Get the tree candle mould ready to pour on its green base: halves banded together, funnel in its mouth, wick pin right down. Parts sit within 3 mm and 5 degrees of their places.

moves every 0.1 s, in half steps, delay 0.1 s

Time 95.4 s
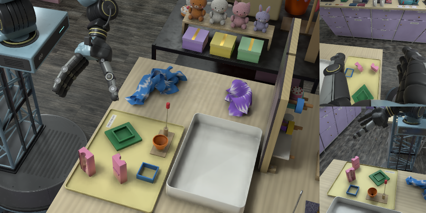C543 R446728510487556418402507521152t500408676i530590678m500590678r470590678e383607600

hold
Ri500503499r500503499
Ri500513494r500513494
Ri500520490r500520490
Ri500528482r500528482
Ri500522485r500522485
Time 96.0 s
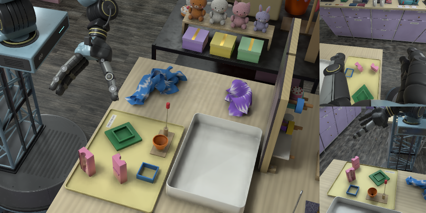C543 R446728510487556418402507521152t500408676i530605671m500590678r470605671e383607600

Ri500515489r500515489
Ri500507494r500507494
hold
Ri500501498r500501498
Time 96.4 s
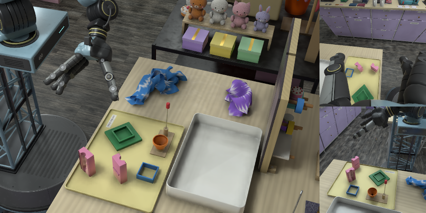C543 R446729510487556418402507521152t500407676i530623659m500590678r470623659e383607600

Ri500503497r500503497 B495500500
Ri500503497r500503497 B482500500
Ri500503497r500503497 B466500500
B456500500
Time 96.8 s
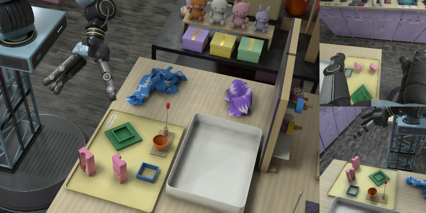C543 R442729511486556418402506521152t500407676i530620661m500590678r470620661e380607600

Ri500503497r500503497 B457500500
Ri500503497r500503497 B468500500
Ri500506494r500506494 B484500500
Ri500507494r500507494
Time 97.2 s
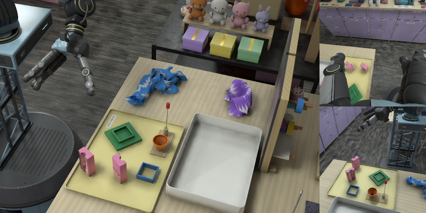C543 R426728515487555418402507520152t500407676i530617663m500590678r470617663e364607604

hold
Ri500503497r500503497
Ri500503497r500503497
Ri500503497r500503497
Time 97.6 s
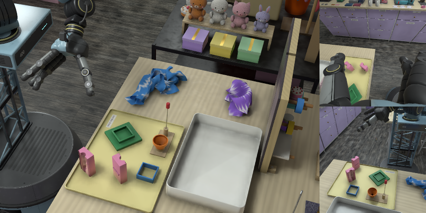C543 R426728515487555418402507521152t500407676i530621660m500590678r470621660e364607605

hold
hold
R510506495508518475500t500502500i500503497m500499500r500503497
R521514490518536450500t500505500m500495500
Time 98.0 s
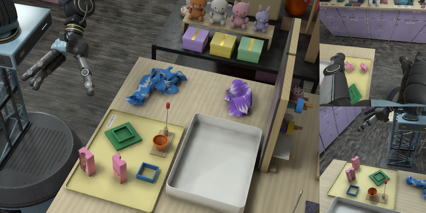C543 R426729515487556418403508521152t500407676i530622659m500590678r470622659e364607605

R527516486523548434500t500508500m500492500
R525516488525550432500t500510500m500490500
R521514490525554432500t500511499m500490499
R521514490525554432500t500509499m500489499
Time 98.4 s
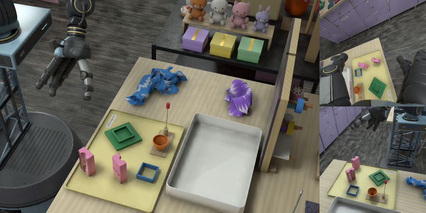C543 R432732513491573433428542556140t500417676i530621661m500580679r470621661e363607603

R519514488525556432500t500507500m500489500
R519514490525558434500t500506500m500489500
R517514491525558436500t500506500m500489500
R517514491525560436500t500507500m500489500
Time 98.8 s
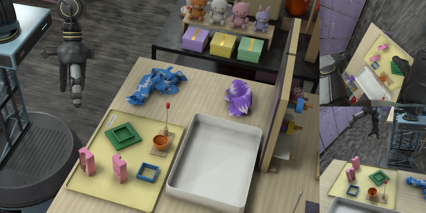C543 R437735511505585448482552583117t500426676i530621661m500567678r470621661e360607602

R515514491525562438500t500508500m500489500
R517514493525562440500t500508499m500489500
R520516494525562440500t500509500m500495500
R518516495525562440500t500509500m500495500
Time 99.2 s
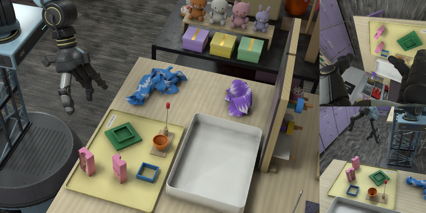C543 R441738509522588457541532586096t500434676i530621661m500554678r470621661e359607600

R516518495527564442500t500509500
R516518495528564444500t500509500
R518518495528566446500t500501500m500494500
R518518497528566446500t500507500i500501499m500483498r500501499
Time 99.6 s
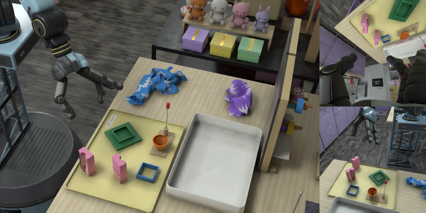C543 R445741507539583459581491558084t500444676i530621661m500551678r470621661e358608597

R522518498528566446500t500499500i500504496m500501500r500504496
R520518496528568448500t500503500
R522518496528568448500t500503500m500508501
R524518496526568448500t500502500m500504500
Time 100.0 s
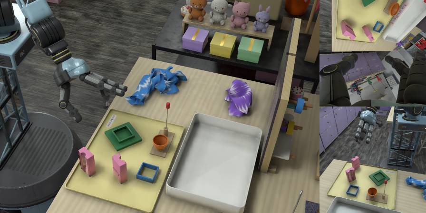C543 R449744506548575454586450509080t500445676i530620661m500548678r470620661e358609592

R522518494526570450500
R526518496524570450500
R526518498522570450500
R526518496522572450500
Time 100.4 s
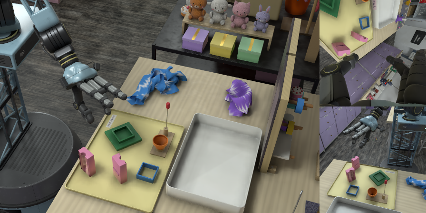C543 R454748505548566442554426461080t500447676i530620661m500550678r470620661e362611587

R528518494520572450500
R530518496518574452500
R530518496514574453500e555532457
R532518495512576453500
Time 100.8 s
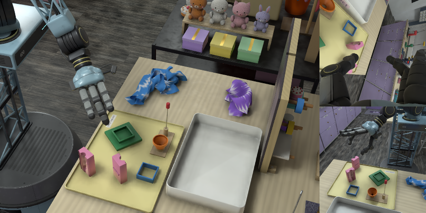C543 R459751503537560429498424434080t500447676i530620661m500550678r470620661e370616580

R531520491510576453500
R533520491508578455500
R534518493504578455500
R534518493502578456500e575556462
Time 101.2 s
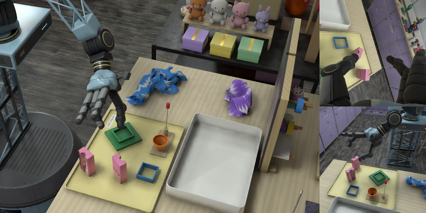C543 R464755501514557419440440447080t500447676i530620661m500550678r470620661e383624571

R533518491501580458500e573562462
R533518487501582460500e573566464
R531520487499582462500e574568468
R529520488497582462500e570568468
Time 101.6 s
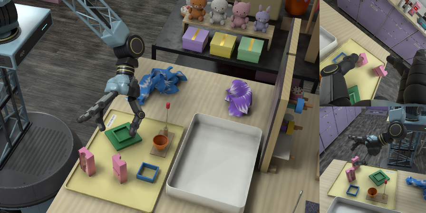C543 R470759500485559420406466493080t500447676i530620661m500550678r470620661e398636564

R525524486497582464500e564572469
R525524484497584466500e558574467
R521528484500584470500e551578466
R517530485500582472500e543578462
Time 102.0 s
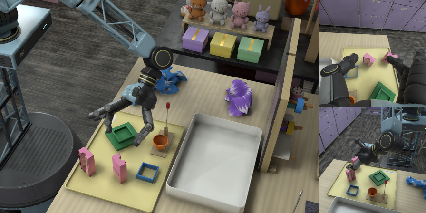C543 R475764498457565438414490550080t500447676i530620661m500550678r470620661e411650558

R513538483500568478500
R509544483501548486500
R503546488501526492500
R497538492
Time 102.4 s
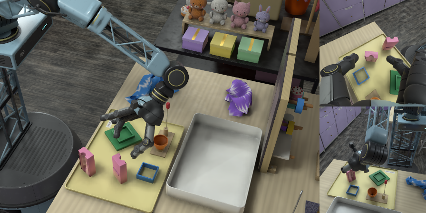C543 R477772495444573461443500582080t500447676i530620661m500550678r470620661e419665550

R498520496
R498508500
hold
hold
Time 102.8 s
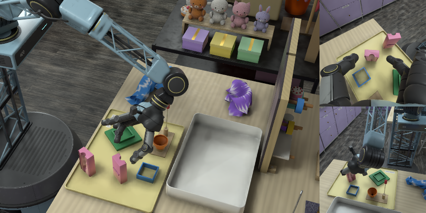C543 R477776494444573462444500583080t500447676i530620661m500550678r470620661e420669549

hold
hold
R491516491t500503500m500496500
R480534482500500502500t500505500m500495500
R476548480m500495500
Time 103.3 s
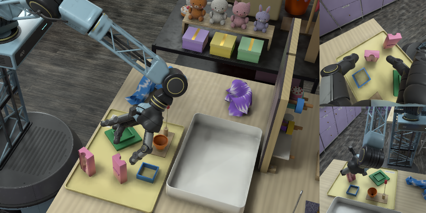C543 R475778493444573462444500583078t500448676i530620661m500549678r470620661e420669548

R481548484t500505500m500495500
R485540491t500505500m500495500
R489532493t500505500m500495500
R496516498t500505500m500495500
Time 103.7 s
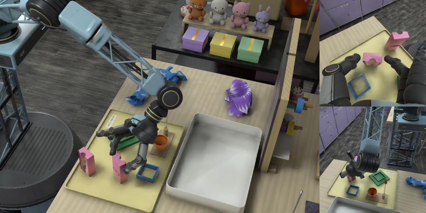C543 R472787490443573462444499583067t500453676i530620661m500543678r470620661e420674545

Rt500505500m500495500
Rt500505500m500495500
R500500500t500505500m500495500
Rt500506500m500495500
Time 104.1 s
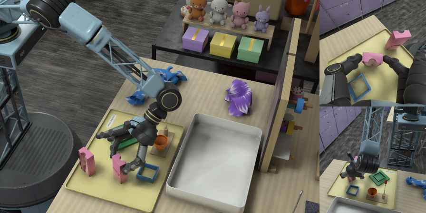C543 R471789490443573462444500583056t500458676i530620661m500538678r470620661e420674545

Rt500506500m500495500
Rt500501500m500499500
Rt500505498i500504497m500492498r500504497
R500498500t500510497i500500499m500483495r500500499
R500488500t500515496i500495504m500477493r500495504
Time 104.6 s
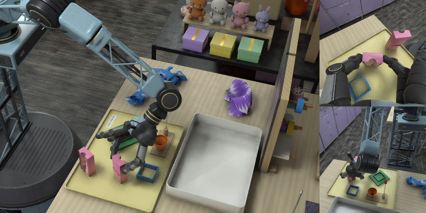C543 R471789490443573462444500583050t500462676i530621660m500535678r470621660e420674545

R500476502i500492506r500492506
R499468516500490500500t500515497i500492506m500477494r500492506
R499468536500478500500i500492506r500492506
R498474550500468500500i500492505r500492505
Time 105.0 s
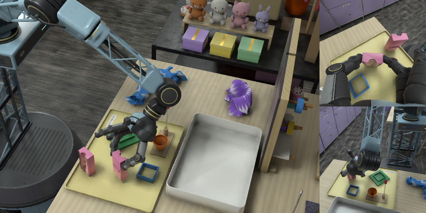C543 R471784492445573459440499580048t500462676i530613666m500534677r470613666e418671546

R500482552500464500500i500492505r500492505
R500490548500462500500i500492505r500492505
R498492544500462500500i500492505r500492505
R497490542500462500500
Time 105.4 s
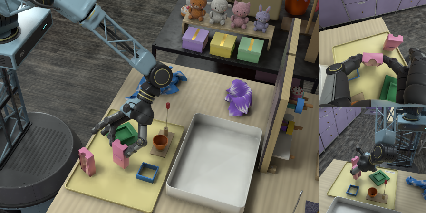C543 R471781502457572446421500562048t500463676i530604672m500534678r470604672e414659552

R497490540502464500500
R497492540502464500500
R497492538502464500500
R497492538500462500500
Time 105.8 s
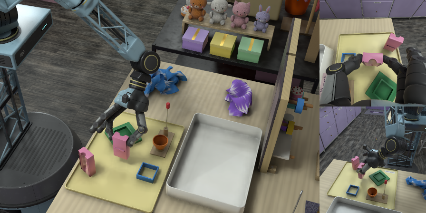C543 R471780510473572437408500539048t500463676i530599675m500534678r470599675e410649557

R497492536500462500500
R497494536502462500500e469466515
R497494536502464500500e467466513
R495494537502464500500
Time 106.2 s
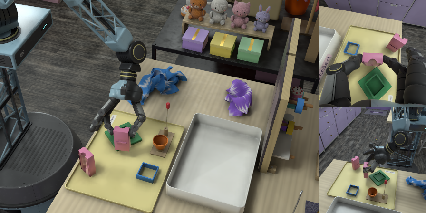C543 R471779517491573432401500512048t500463676i530599675m500534678r470599675e404641562

R495492539500464500500
R497492538500462498500
R497492540502462498500
R495490541502462500500
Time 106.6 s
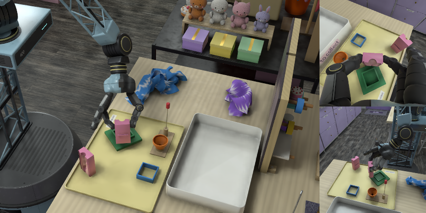C543 R471777524510572432401500486048t500463676i530599675m500534678r470599675e398635565

R495490543500462500500
R496496545500464500500
R496502545502464500500
R497514532502470500500
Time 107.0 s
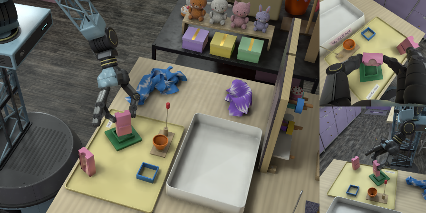C543 R470776534527572437408500460048t500463676i530599675m500534678r470599675e392629569

R497524518502478500500
R500522506
R500512502500496500500
hold
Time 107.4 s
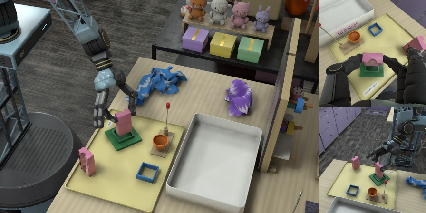C543 R470780537535573441414500449048t500463676i530599675m500534678r470599675e390629567

R498502500
hold
hold
hold
R502502496500502500500
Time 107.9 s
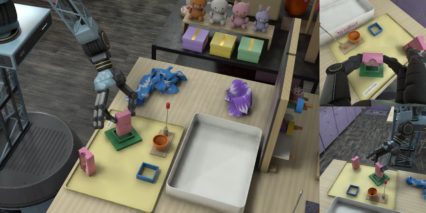C543 R470781537535573441414500448048t500463676i530599675m500534678r470599675e391630566

R503506492498502500500
R503508492
R502508494e505512486
R500510496e503512484
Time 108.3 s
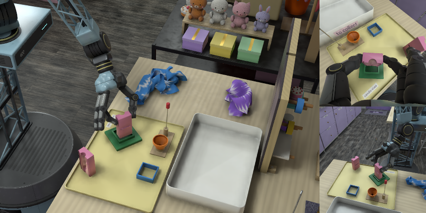C543 R471782536535572440414499449048t500463676i530599675m500534678r470599675e392631565

R500514498
R502516500
R502514500
R502512500
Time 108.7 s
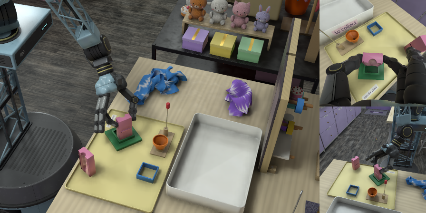C543 R471785535535572440414499449048t500463676i530599675m500534678r470599675e393634562

R502506500
R500502500
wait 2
Rt500507498m500488497
Rt500501500m500499500
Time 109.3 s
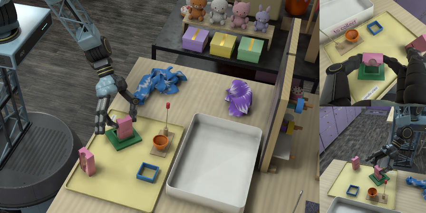C543 R471786535535572440414499449050t500462676i530599675m500535678r470599675e394635561

Rt500499500m500501500
hold
Rt500499500m500501500
Rt500499500
Rt500495500i500502499m500505500r500502499
Rt500491500i500513492m500509500r500513492
Rt500490500i500514491m500510500r500514491
Rt500494500i500514491m500507500r500514491
Ri500513490m500503500r500513490
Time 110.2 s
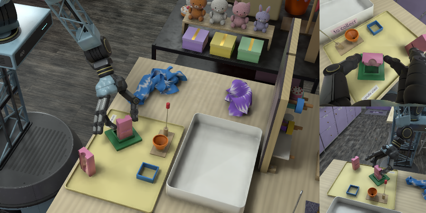C543 R471786535535572440414499449066t500454676i530608670m500543678r470608670e394635561

R500496502i500511491r500511491
R497480508t500496500i500506495m500504500r500506495
R491460513500502500500i500503497
R483442509500508500500t500496500i500505496m500504500r500505496
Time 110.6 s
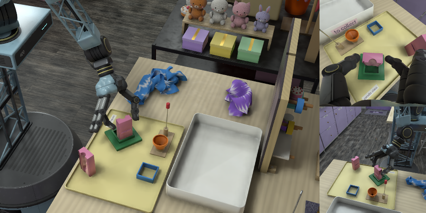C543 R471785535535572440414499449072t500451676i530619662m500547678r470619662e393634562

R478438502500514500500i500504496r500504496
R477454484500524500500
R477476466500534502500r500503497
R479492458500538502500r500505496e510506497
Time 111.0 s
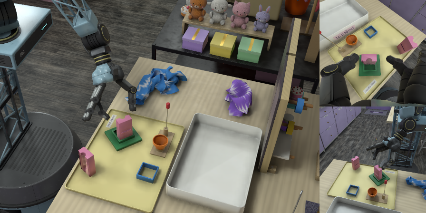C543 R466774536529572437410500457079t500448676i530623658m500550678r470622660e388625572

R481496461500538502500r500503497e513512489
R481494463500538500500r500503497
R485496465500538500500r500501499
R483496465500538500500
